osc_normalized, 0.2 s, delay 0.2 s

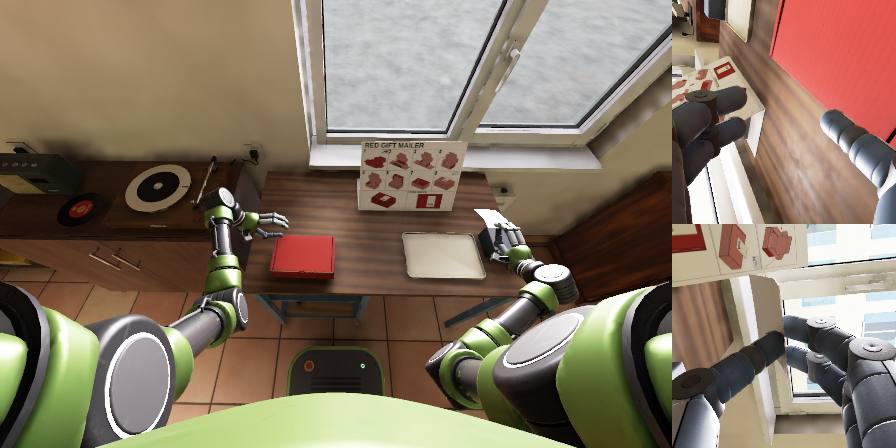R 518 -536 231, 100 5 -6, 7 -1 100, 0, tips 0 -7 144, 12 5 146, -12 5 146. L 558 198 147, 4 -88 -47, -13 46 -88, 50, tips 0 34 145, 12 -33 147, -12 -33 146. Base. Head 0 58. Camera 103 -1 917, 53 0 -85, 0 -100 0

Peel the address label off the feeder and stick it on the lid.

[0.037, 0.267, 0.073, -0.010, 0.015, -0.005, 1.00, 0.000, 0.000, 0.000, 0.000, 0.000, 0.000, 0.000, -0.001, -0.008, 0.000, 0.000, 0.000, 0.000, 0.000, 0.000, 0.21, 0.000, 0.000, 0.000, 0.000, 0.000, 0.000, 0.000, 0.000, 0.000, 0.000, 0.000, 0.000, 0.000, 0.000]
